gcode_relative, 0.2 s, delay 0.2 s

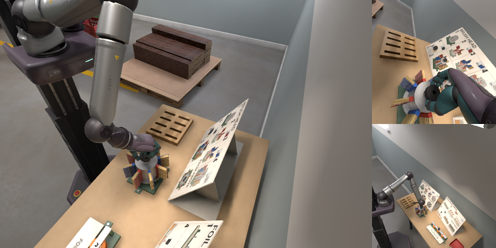R 487 49 995, 0 0 -100, 35 94 0, 38, tips 16 20 125, 23 72 125, 6 73 125, -10 41 57, -22 41 51. Base. Camera 895 -205 1625, -46 54 -71, 74 67 3

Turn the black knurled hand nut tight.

G91 G1 X0.0 Y-0.8 Z0.0 A0.1 B0.2 C-22.8 S22.7
M100 (thumb) 0.1 1.8 0.1
M100 (index) 0.7 -1.5 0.7
M100 (middle) 0.1 -2.0 -0.2
